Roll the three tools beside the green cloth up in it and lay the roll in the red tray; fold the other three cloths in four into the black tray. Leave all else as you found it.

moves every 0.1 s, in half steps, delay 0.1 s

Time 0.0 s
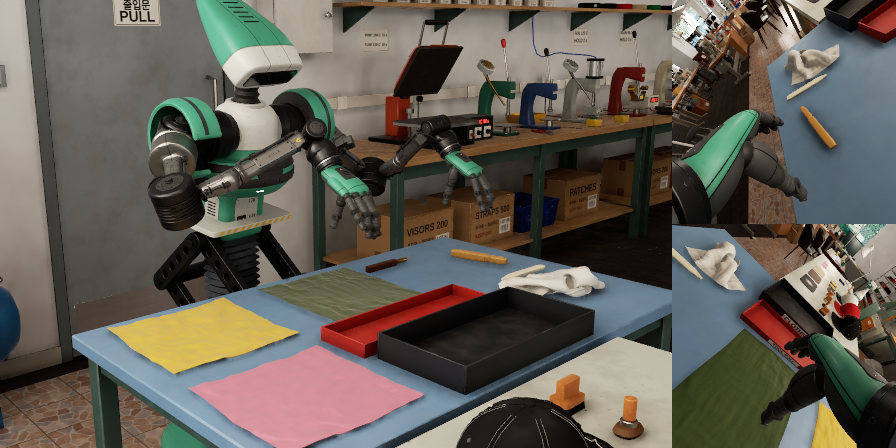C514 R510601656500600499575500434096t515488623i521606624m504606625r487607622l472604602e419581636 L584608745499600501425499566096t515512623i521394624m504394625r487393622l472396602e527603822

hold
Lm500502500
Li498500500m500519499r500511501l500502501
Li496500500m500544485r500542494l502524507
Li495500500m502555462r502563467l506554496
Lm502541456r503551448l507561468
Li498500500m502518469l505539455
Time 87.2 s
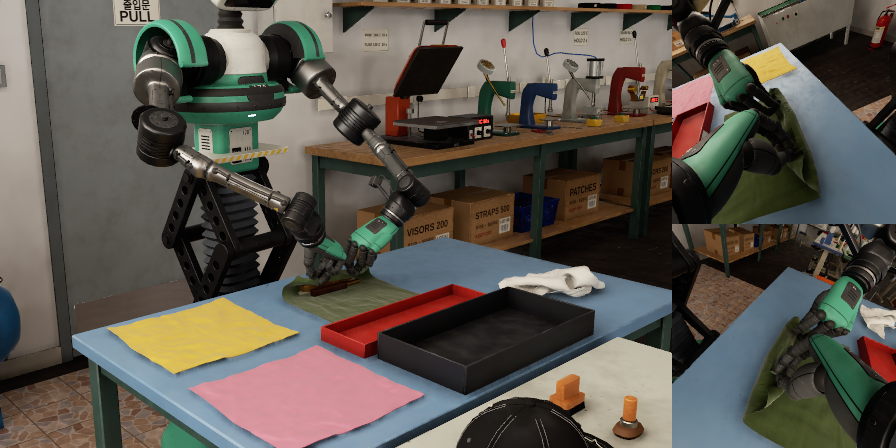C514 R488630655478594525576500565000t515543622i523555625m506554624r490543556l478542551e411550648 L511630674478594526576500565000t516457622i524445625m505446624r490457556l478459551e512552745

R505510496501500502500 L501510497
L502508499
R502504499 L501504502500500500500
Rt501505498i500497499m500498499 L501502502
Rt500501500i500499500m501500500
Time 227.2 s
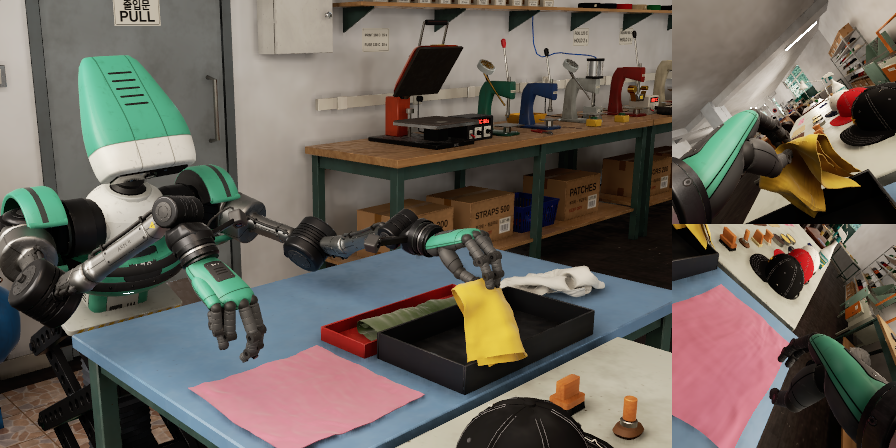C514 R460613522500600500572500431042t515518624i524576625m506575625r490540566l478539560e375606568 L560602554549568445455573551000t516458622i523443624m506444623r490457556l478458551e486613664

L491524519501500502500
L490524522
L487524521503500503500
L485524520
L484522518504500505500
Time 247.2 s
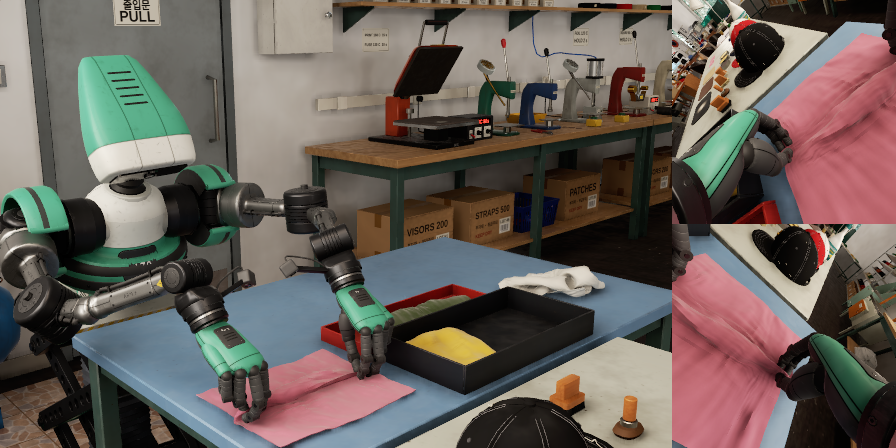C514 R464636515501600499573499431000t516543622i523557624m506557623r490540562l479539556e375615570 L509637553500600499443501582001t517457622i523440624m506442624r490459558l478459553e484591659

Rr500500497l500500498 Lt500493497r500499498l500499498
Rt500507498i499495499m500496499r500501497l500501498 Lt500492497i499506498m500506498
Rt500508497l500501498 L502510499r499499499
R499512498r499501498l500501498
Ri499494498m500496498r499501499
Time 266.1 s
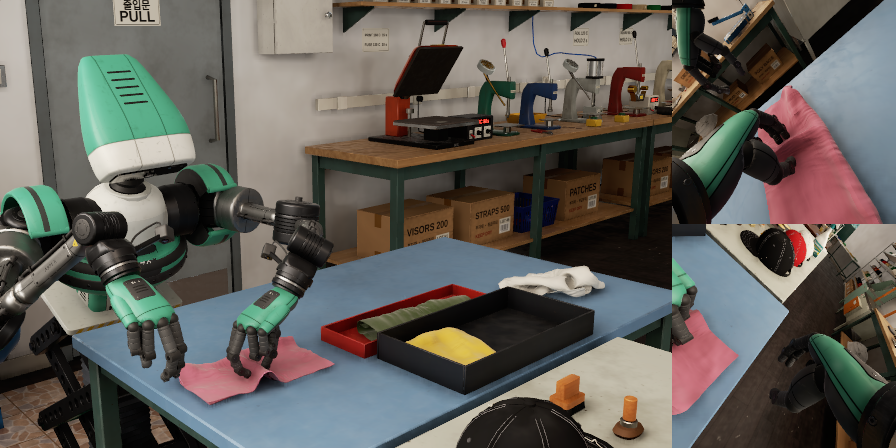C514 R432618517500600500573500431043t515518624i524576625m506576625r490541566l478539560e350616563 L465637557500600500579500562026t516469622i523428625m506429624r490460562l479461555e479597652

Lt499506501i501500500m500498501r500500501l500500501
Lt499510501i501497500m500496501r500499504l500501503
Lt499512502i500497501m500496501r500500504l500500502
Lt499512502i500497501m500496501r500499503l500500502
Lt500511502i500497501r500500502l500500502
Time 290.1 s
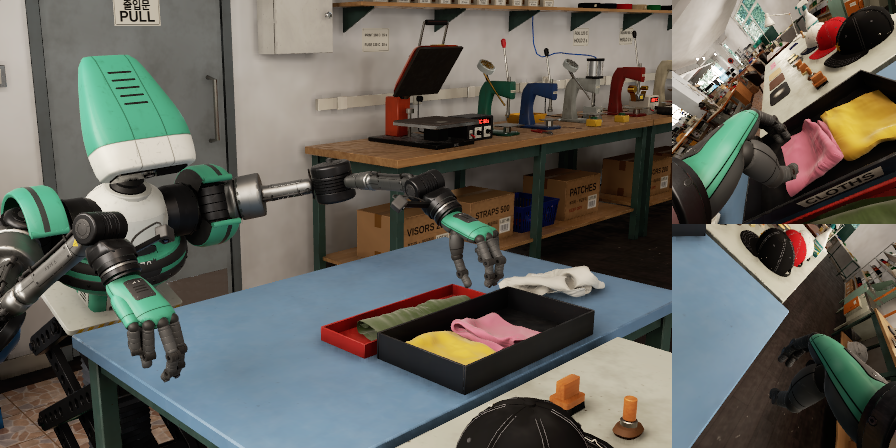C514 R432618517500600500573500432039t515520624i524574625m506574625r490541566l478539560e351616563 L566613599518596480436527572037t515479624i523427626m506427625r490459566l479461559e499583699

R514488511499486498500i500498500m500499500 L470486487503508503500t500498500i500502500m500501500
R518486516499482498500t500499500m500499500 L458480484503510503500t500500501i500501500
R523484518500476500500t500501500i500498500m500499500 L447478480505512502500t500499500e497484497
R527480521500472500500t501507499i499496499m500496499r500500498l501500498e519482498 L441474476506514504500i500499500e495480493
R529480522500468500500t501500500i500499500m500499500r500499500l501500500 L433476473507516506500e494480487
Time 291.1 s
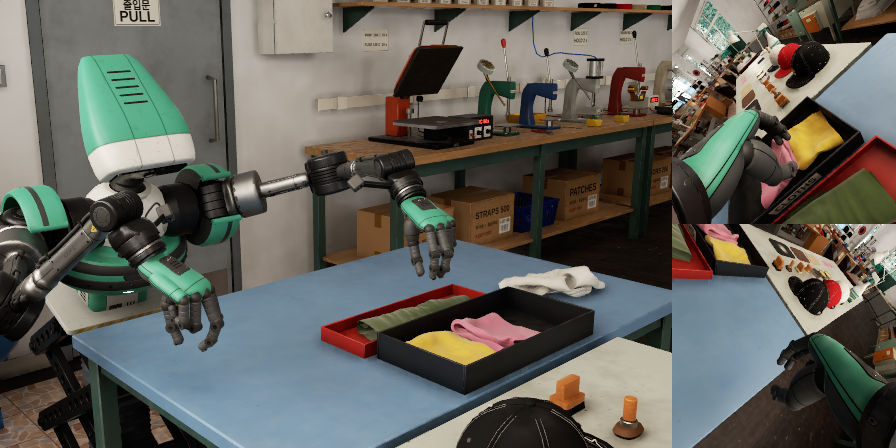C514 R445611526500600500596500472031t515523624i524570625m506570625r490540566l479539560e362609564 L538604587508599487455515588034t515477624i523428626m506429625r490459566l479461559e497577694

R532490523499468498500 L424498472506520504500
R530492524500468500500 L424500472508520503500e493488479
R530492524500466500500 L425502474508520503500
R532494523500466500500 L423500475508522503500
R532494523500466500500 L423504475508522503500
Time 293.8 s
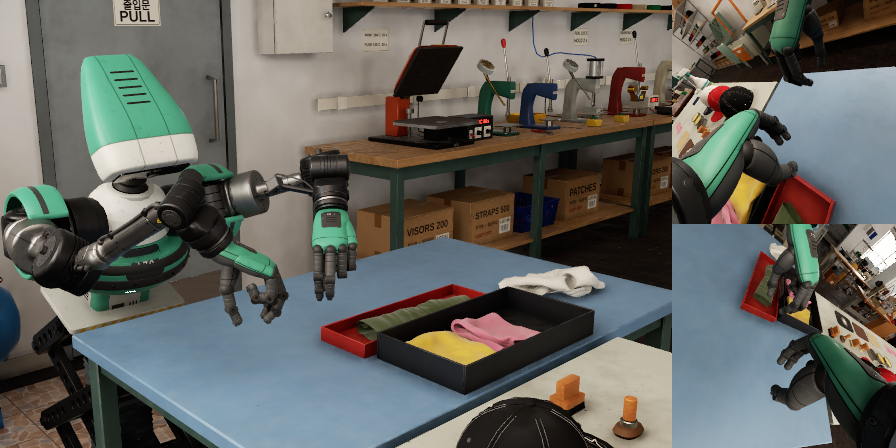C514 R465608541500600500593500538032t515523624i524570625m506570625r490540566l479539560e384594574 L495608573500600500496500600034t515477624i523428626m506429625r490459566l479461559e494575681

B500504500
B500505500
B500506500
B500506500
B500506500
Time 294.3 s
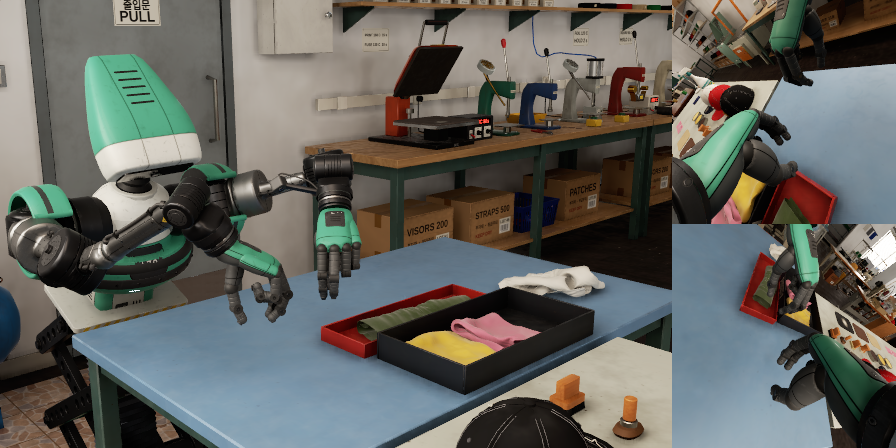C514 R467608542500600500593500538032t515523624i524570625m506570625r490540566l479539560e386594576 L496608575500600500496500600034t515477624i523428626m506429625r490459566l479461559e496575683

B500507500
B500507500
B500508500
B500508501
B500509500
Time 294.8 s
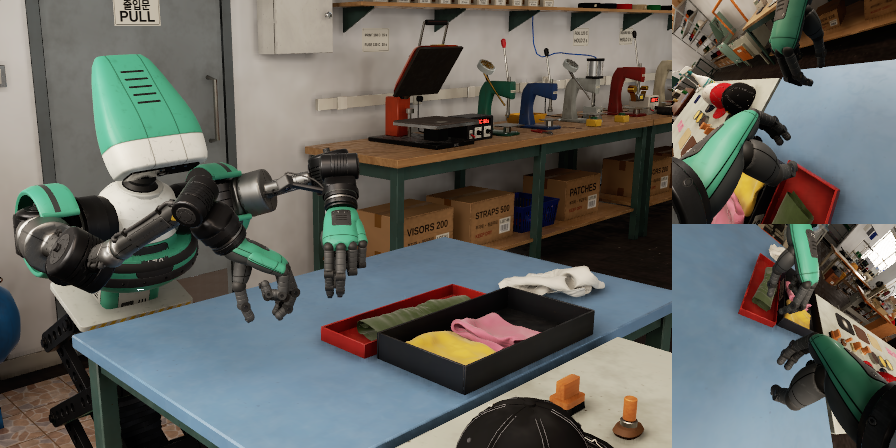C514 R470608545500600500593500538032t515523624i524570625m506570625r490540566l479539560e389594578 L499608577500600500496500600034t515477624i523428626m506429625r490459566l479461559e499575685

B500508500
B500509500
B499509501
B499510500
B500510500
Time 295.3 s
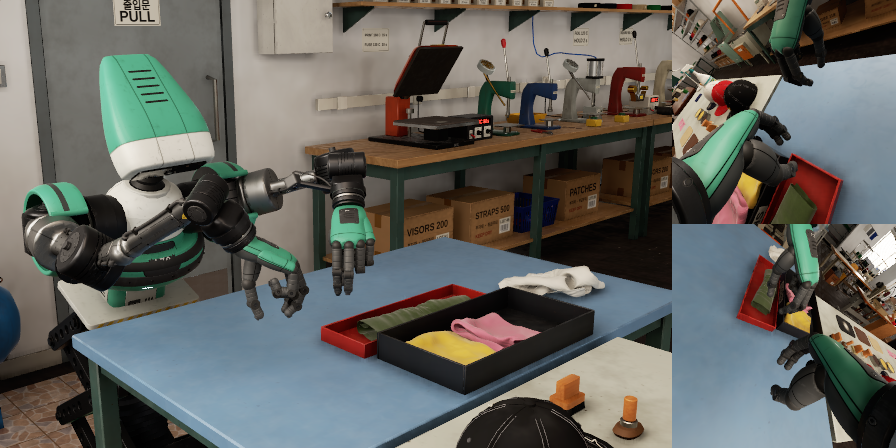C514 R474608548500600500593500538032t515523624i524570625m506570625r490540566l479539560e393594581 L503608581500600500496500600034t515477624i523428626m506429625r490459566l479461559e502575689

B500511500
B500511500
B500511500
B500511500
B500512500
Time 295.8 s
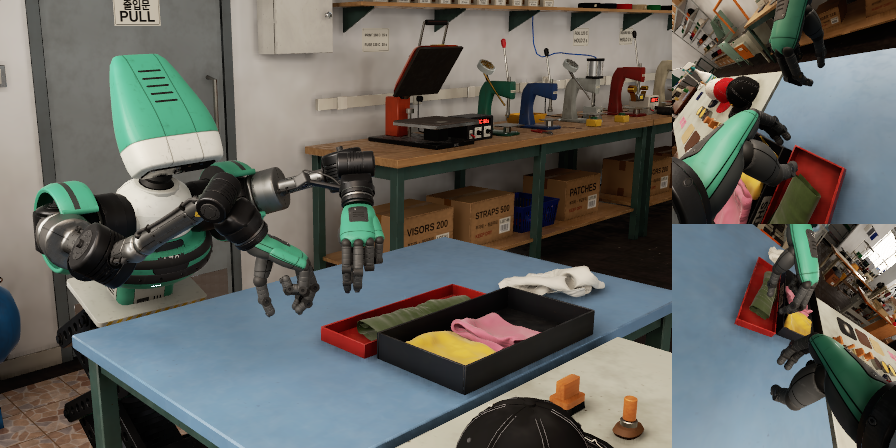C514 R478608551500600500593500538032t515523624i524570625m506570625r490540566l479539560e397594585 L507608584500600500496500600034t515477624i523428626m506429625r490459566l479461559e507575692

B500513500
B500513500
B500513500
B500513500
B500513501
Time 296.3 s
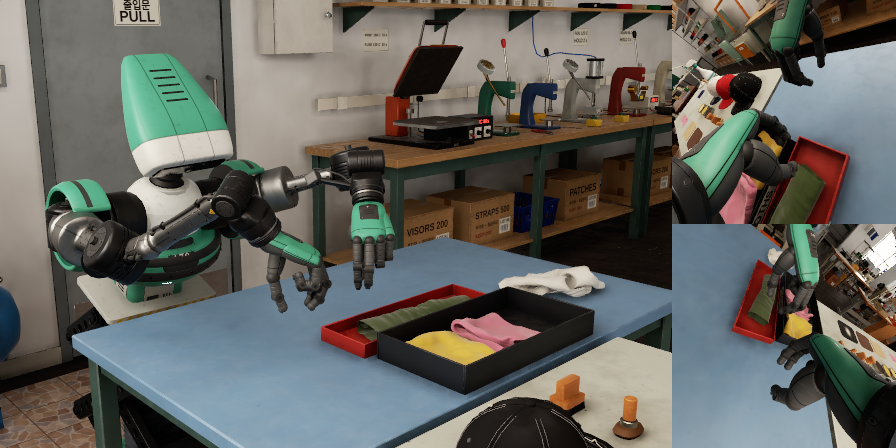C514 R483608556500600500593500538032t515523624i524570625m506570625r490540566l479539560e402594589 L512608589500600500496500600034t515477624i523428626m506429625r490459566l479461559e512575696

B500514501
B500514500
B500515500
B500514500
B500515500
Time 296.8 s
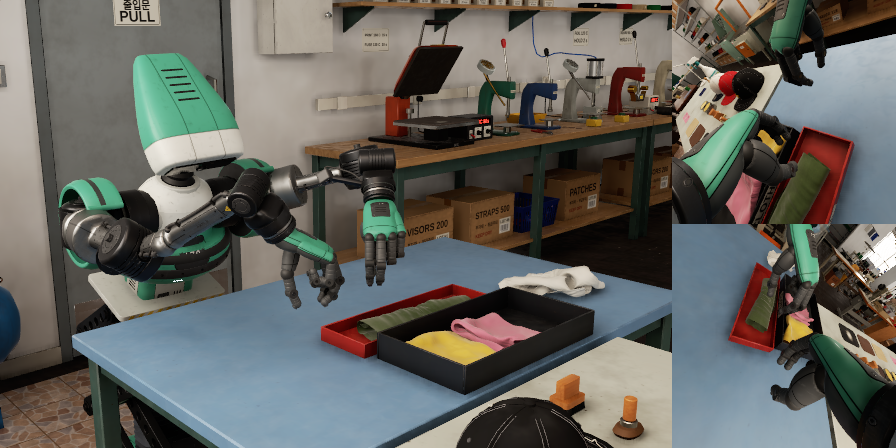C514 R489608560500600500593500538032t515523624i524570625m506570625r490540566l479539560e408594594 L518608593500600500496500600034t515477624i523428626m506429625r490459566l479461559e518575701

B500515500
B499516500
B499516500
B500516500
B500516501
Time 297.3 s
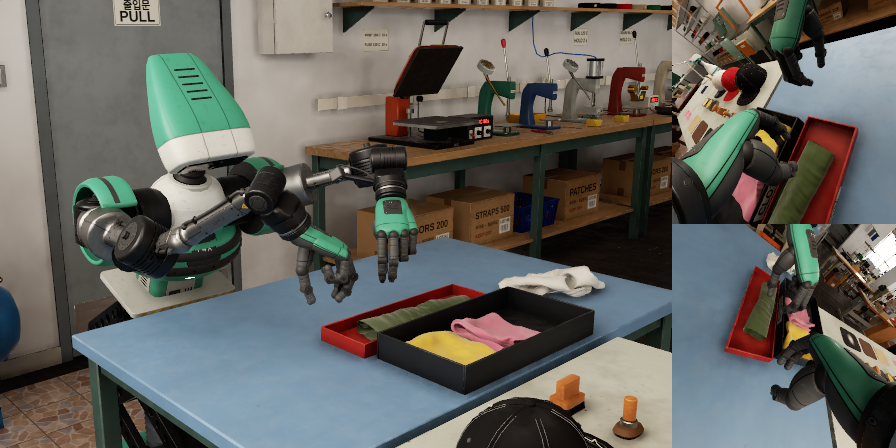C514 R495608566500600500593500538032t515523624i524570625m506570625r490540566l479539560e414594599 L524608599500600500496500600034t515477624i523428626m506429625r490459566l479461559e524575707

B500516501
B500516500
B500517500
B500517500
B500517500
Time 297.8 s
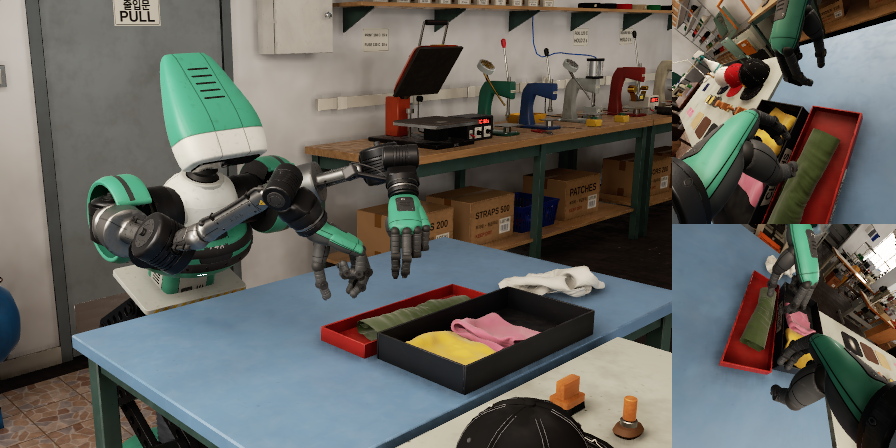C514 R501608571500600500593500538032t515523624i524570625m506570625r490540566l479539560e421594605 L531608604500600500496500600034t515477624i523428626m506429625r490459566l479461559e530575712

B500517500
B500518500
B500518500
B500518501
B499518501
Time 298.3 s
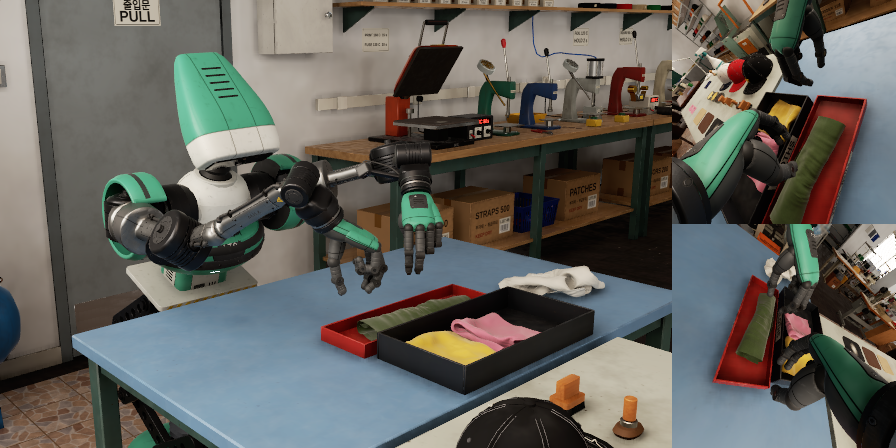C514 R508608577500600500593500538032t515523624i524570625m506570625r490540566l479539560e428594611 L538608610500600500496500600034t515477624i523428626m506429625r490459566l479461559e537575718

B500518500
B500518500
B500518500
B499518500
B500519500
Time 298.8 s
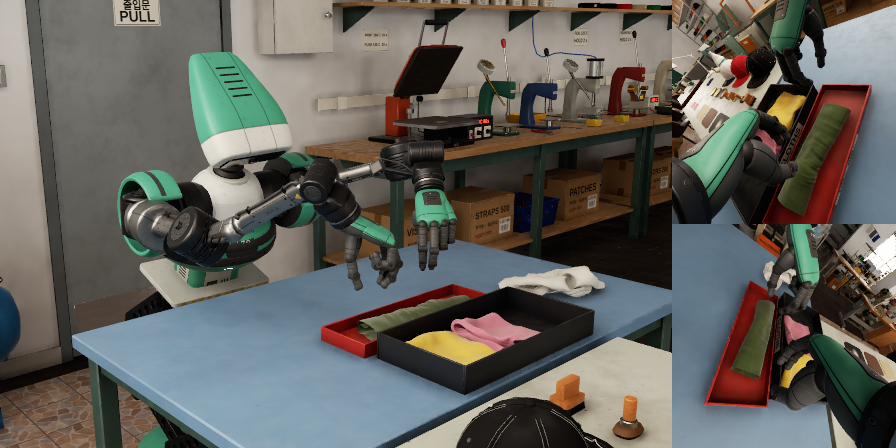C514 R516608583500600500592500538032t515523624i524570625m506570625r490540566l479539560e435594617 L545608616500600500495500600034t515477624i523428626m506429625r490459566l479461559e544575724

B500519501
B500519500
B500518500
B500519500
B500519501
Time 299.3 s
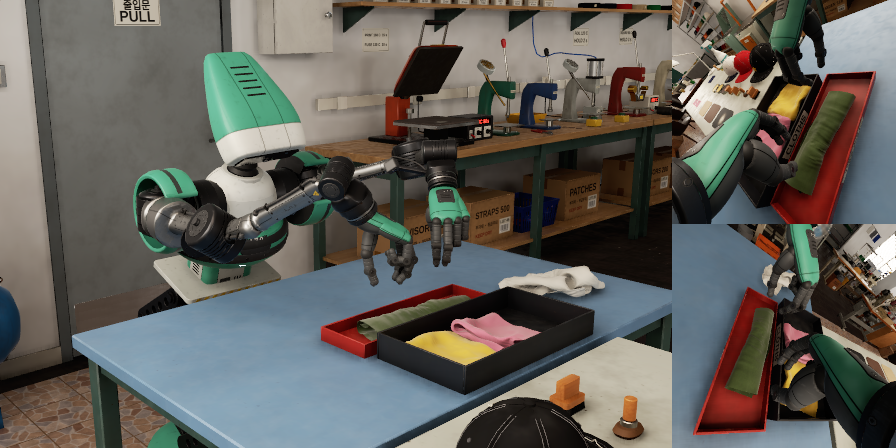C514 R523608590500600500592500538032t515523624i524570625m506570625r490540566l479539560e443594623 L552608623500600500495500600034t515477624i523428626m506429625r490459566l479461559e552575731

B500519500
B500518500
B499519500
B499519500
B500519500
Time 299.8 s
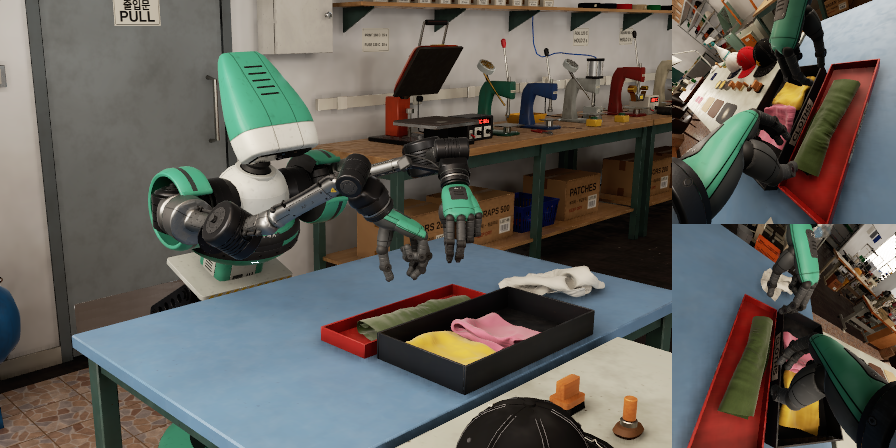C514 R530608596500600500592500538032t515523624i524570625m506570625r490540566l479539560e450594630 L560608629500600500495500600034t515477624i523428626m506429625r490459566l479461559e559575737

B500519501
B500519501
B500519500
B500518500
B500519500
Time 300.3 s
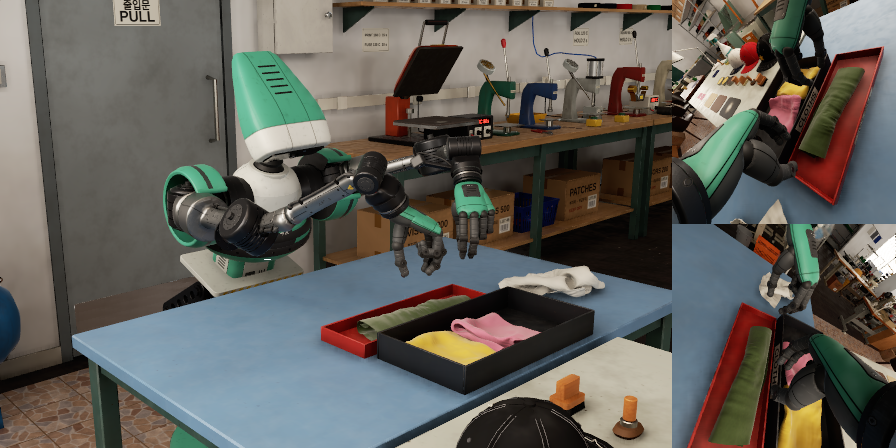C514 R538608603500600500592500538032t515523624i524570625m506570625r490540566l479539560e458594636 L567608636500600500495500600034t515477624i523428626m506429625r490459566l479461559e566575744

B500519500
B500519500
B500518501
B500518501
B500518500
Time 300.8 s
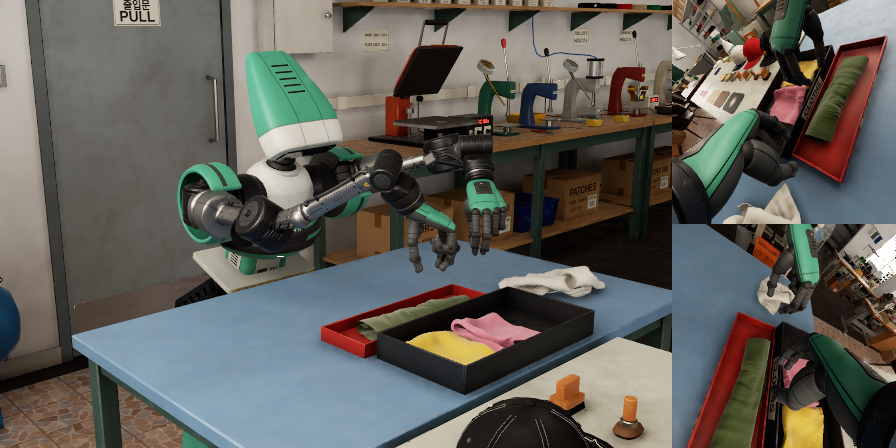C514 R546608609500600500592500538032t515523624i524570625m506570625r490540566l479539560e465594642 L575608642500600500495500600034t515477624i523428626m506429625r490459566l479461559e574575750

B499518500
B499518500
B500518500
B500518500
B500518500
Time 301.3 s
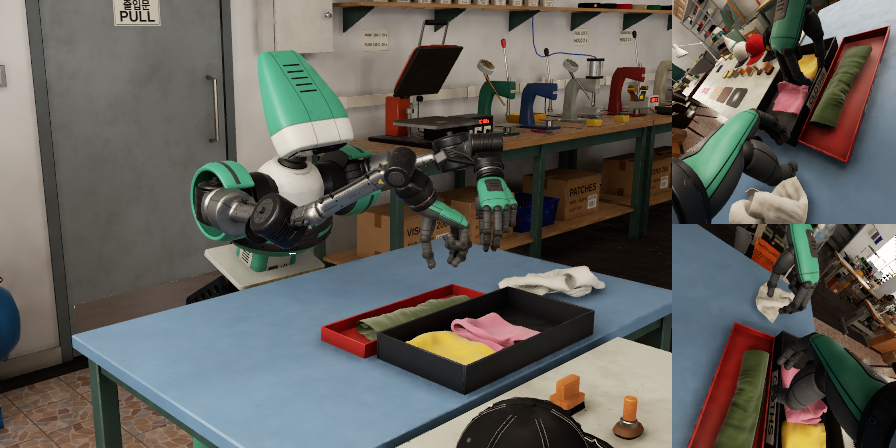C514 R552608615500600500592500538032t515523624i524570625m506570625r490540566l479539560e472594648 L582608649500600500495500600034t515477624i523428626m506429625r490459566l479461559e581575757

B500518500
B500517500
B500517501
B500517501
B500517500
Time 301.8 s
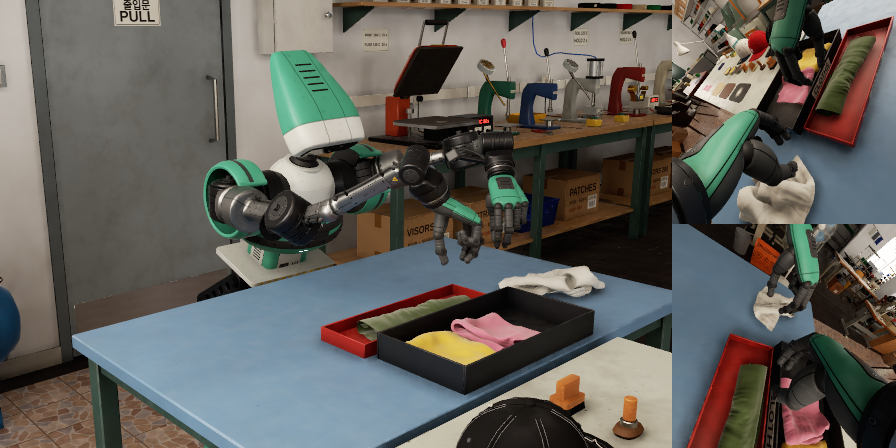C514 R560608621500600500592500539032t515523624i524570625m506570625r490540566l479539560e479594654 L589608655500600500495500600034t515477624i523428626m506429625r490459566l479461559e588575763

B500517500
B500516500
B500516500
B499516500
B500516500
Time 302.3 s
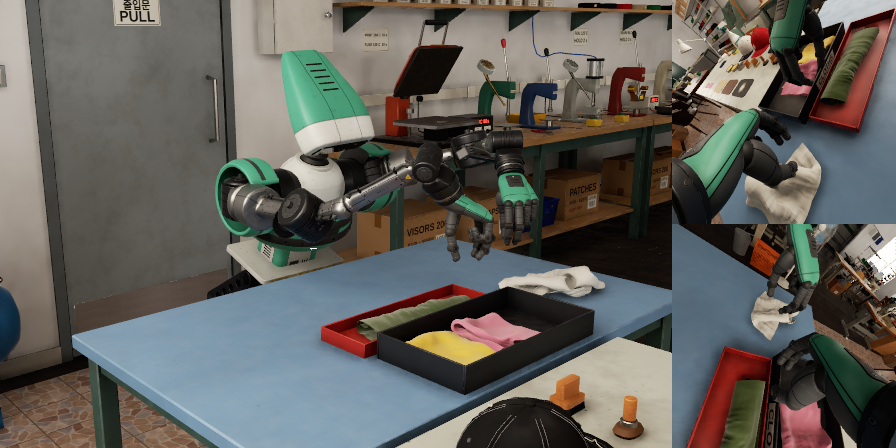C514 R566608627500600500592500539032t515523624i524570625m506570625r490540566l479539560e485594660 L595608660500600500495500600034t515477624i523428626m506429625r490459566l479461559e594575768

B500515500
B500515500
B499515500
B500515500
B500514501
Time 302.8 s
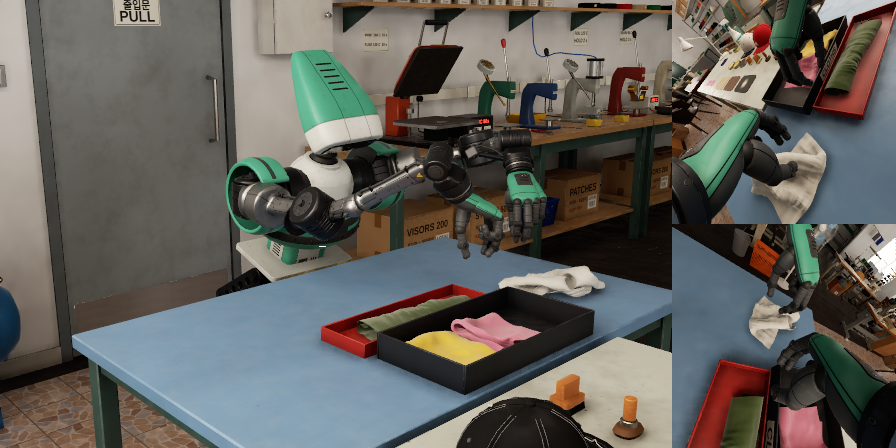C514 R572608632500600500592500539032t515523624i524570625m506570625r490540566l479539560e491594665 L601608665500600500495500600034t515477624i523428626m506429625r490459566l479461559e600575773

B500514501
B500514500
B500514500
B500513500
B500513500
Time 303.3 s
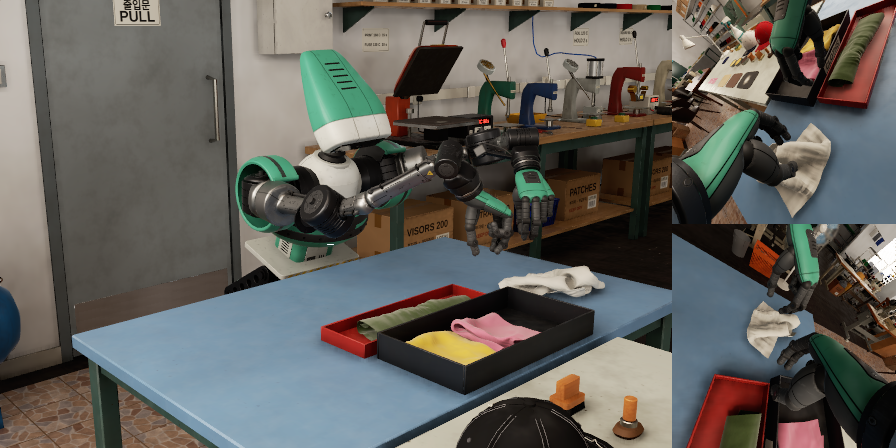C514 R578608637500600500592500539032t515523624i524570625m506570625r490540566l479539560e497594669 L607608670500600500495500600034t515477624i523428626m506429625r490459566l479461559e605575778

B500513500
B500512500
B500512500
B500512500
B500511500
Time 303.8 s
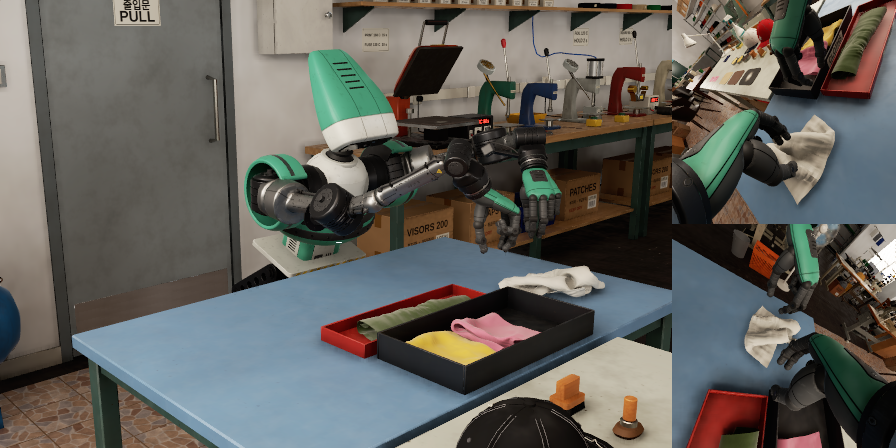C514 R583608641500600500592500539032t515523624i524570625m506570625r490540566l479539560e502594674 L612608674500600500495500600034t515477624i523428626m506429625r490459566l479461559e610575782

B500511501
B500511501
B499510500
B499509500
B500509500
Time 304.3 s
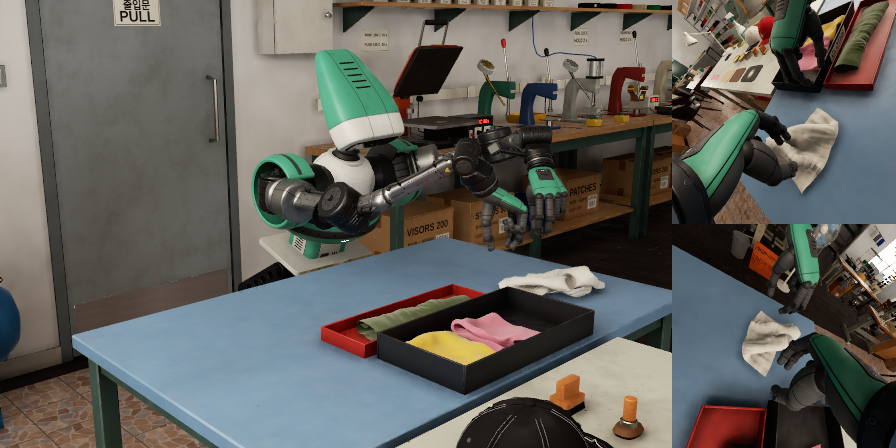C514 R587608645500600500592500539032t515523624i524570625m506570625r490540566l479539560e506594677 L616608678500600500495500600034t515477624i523428626m506429625r490459566l479461559e614575786

B500510500
B500509500
B500509500
B500508500
B500507500
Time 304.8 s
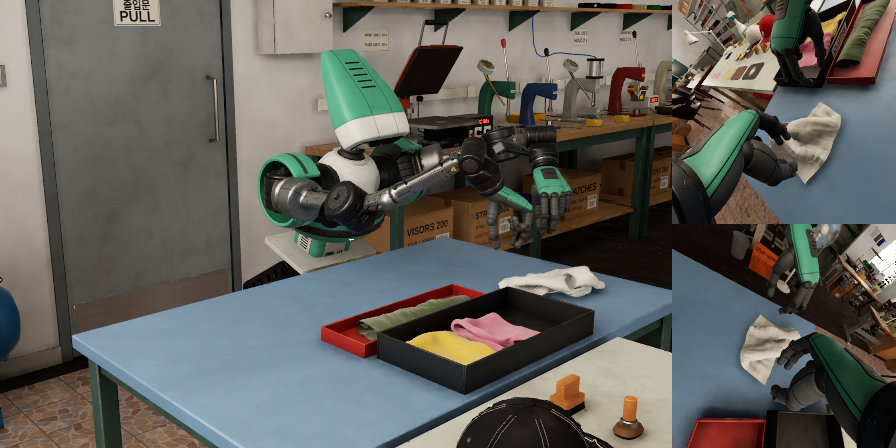C514 R591608648500600500592500539032t515523624i524570625m506570625r490540566l479539560e509594680 L619608681500600500495500600034t515477624i523428626m506429625r490459566l479461559e618575789

B500507500
B500507500
B500507500
B500506500
B500505500
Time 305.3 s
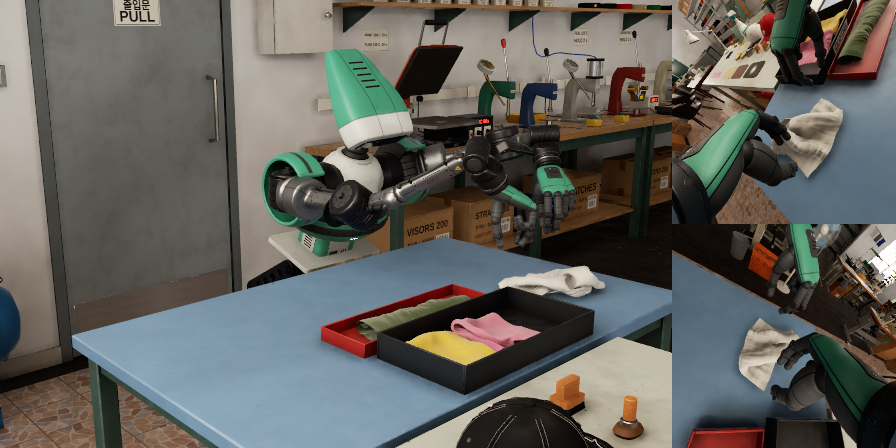C514 R593608651500600500592500539032t515523624i524570625m506570625r490540566l479539560e512594683 L622608684500600500495500600034t515477624i523428626m506429625r490459566l479461559e620575791

B500505500
B500505500
B500504500
B500504500
B500503500
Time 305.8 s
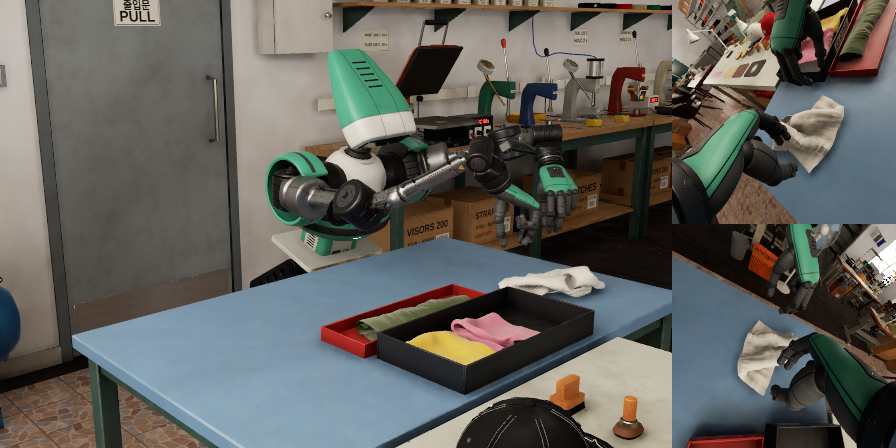C514 R595608652500600500592500539032t515523624i524570625m506570625r490540566l479539560e514594684 L624608685500600500495500600034t515477624i523428626m506429625r490459566l479461559e622575793

B500503500
B500503500
hold
B500502500
hold
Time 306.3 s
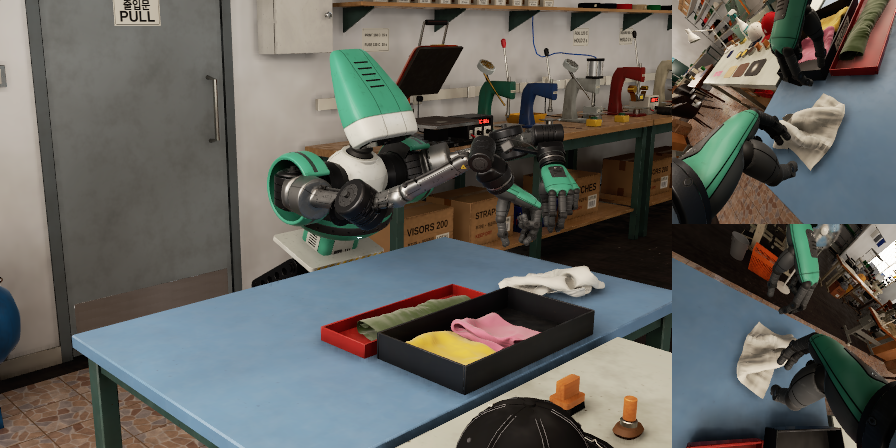C514 R596608653500600500592500539032t515523624i524570625m506570625r490540566l479539560e515594685 L625608686500600500495500600034t515477624i523428626m506429625r490459566l479461559e623575794

hold
hold
hold
hold
R501510497500496500500 L503510497t500498500i500502500m500501500
R501522493500492500500t500505499i500498499m500497499r500500499l500500499 L505522491500502500500t500493499i500504499m500503499r500500499l500500499
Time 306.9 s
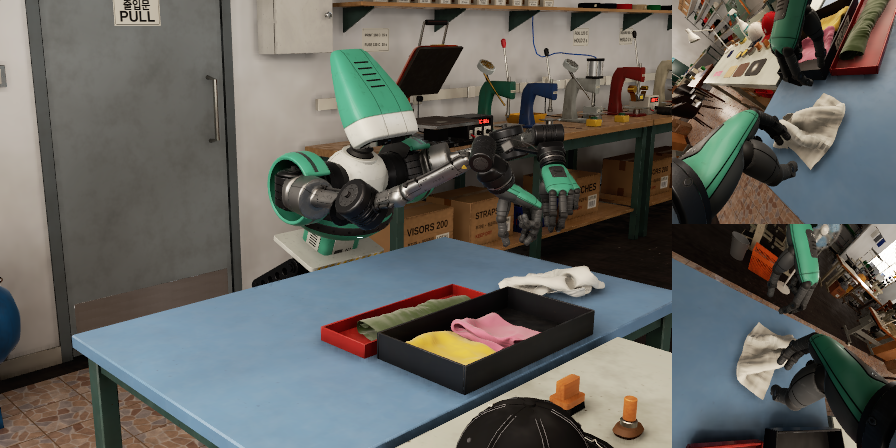C514 R596608653500600500592500540032t515523624i524570625m506570625r490540566l479539560e515594685 L625608686500600500495500600034t515477624i523429626m506429625r490459566l479461559e623575794

R506538489500486500500t500501500i500498500m500498500r499500500l500499500 L508538488t500498500i500501500m500501500r500500501l500500501
R507548486500484500500t500502500i500499500m500499500r499500500l500499500 L509548485500502500500t500501500
R506554489500486500500t501507499i500497500m500497499r500500498l500500498 L507556486r500500501l500500501
R505556491499488498500t500500501i500501500m500499500r501500500l501500500 L504556489
R505556491499492498500t500504499i500497499m500497499r500500499l501501499 L503556492e503518497
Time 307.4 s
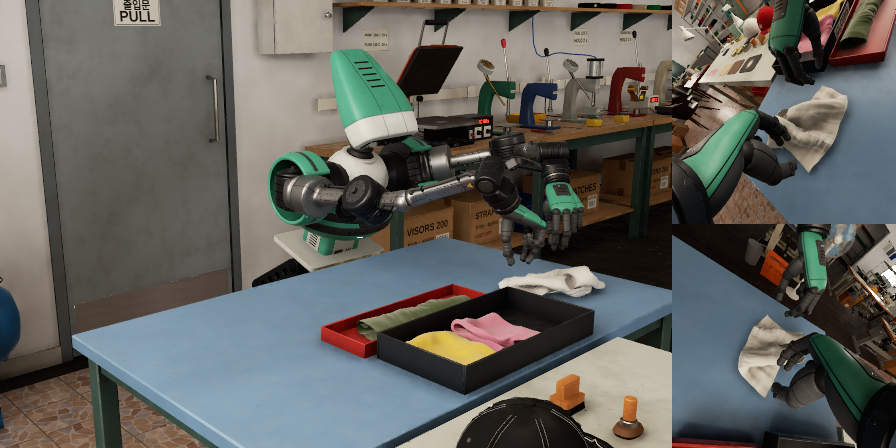C514 R598621650500600500586500550023t516529623i524568625m506566624r490540565l479539558e519593688 L627621683500600500496500600031t515476624i523430625m506430625r490459566l479461560e624581791

R504554494500494500500t499496501i500501500m500502501r500500502l500500501 L501554493
R503544497498496501500r500500501l500500501 L500544496
R502532499i500501501 L497532499
R500516500 L498516501
hold
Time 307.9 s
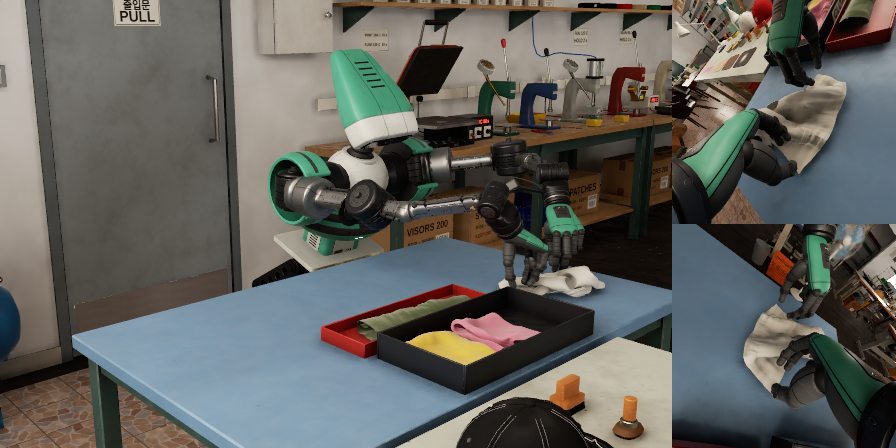C514 R598631649500600500585500553028t515525624i524568625m506568625r490540566l479539560e520596689 L627631682500600500496500600031t515476624i523430625m506430625r490459566l479461560e624585790

L500500500
R500498500
hold
hold
R502506504t500499500i500502500m500502500 L500506500t500503500i500498500m500498500
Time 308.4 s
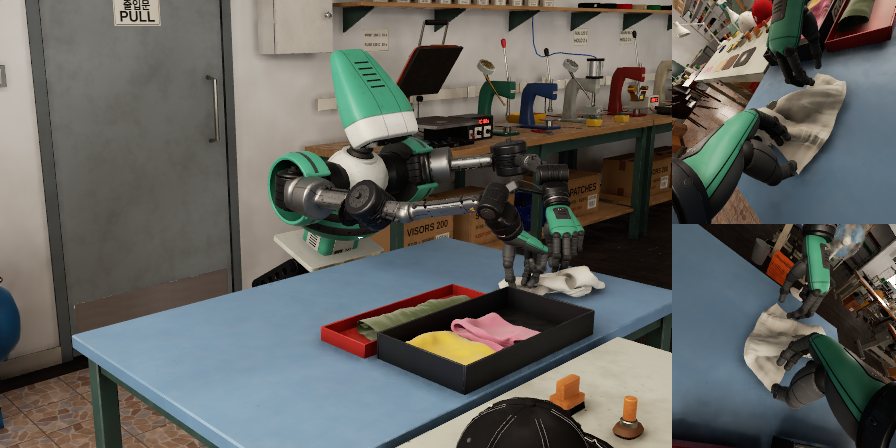C514 R598631649500600500585500553028t515525624i524568625m506568625r490540566l479539560e520596689 L627631682500600500496500600031t515476624i523430625m506430625r490459566l479461560e624585790

R504514505 L501514497
R504520505 L502520495t500502500
R504520505502500499500 L499518494
R503512501 L498510496
hold
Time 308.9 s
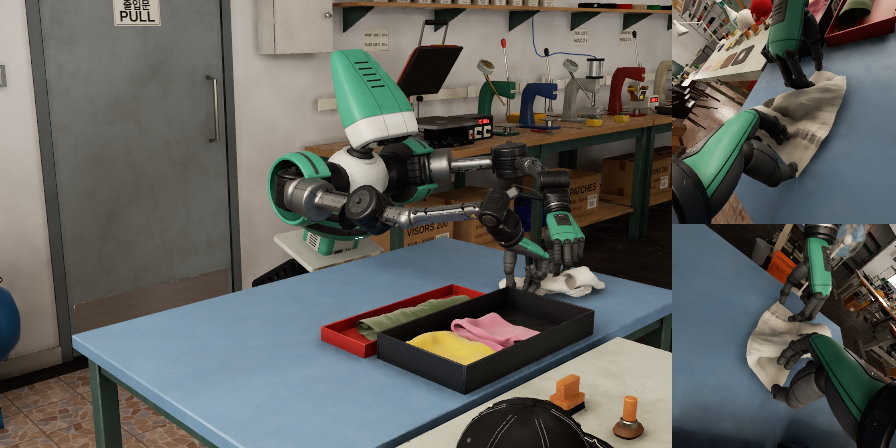C514 R599636650500600500585500553030t515524624i524570625m506570625r490540566l479539560e521598689 L627635681500600500496500600036t515479624i523428626m506428625r490459566l479461560e624587789

hold
R499500503
hold
L500500500
hold
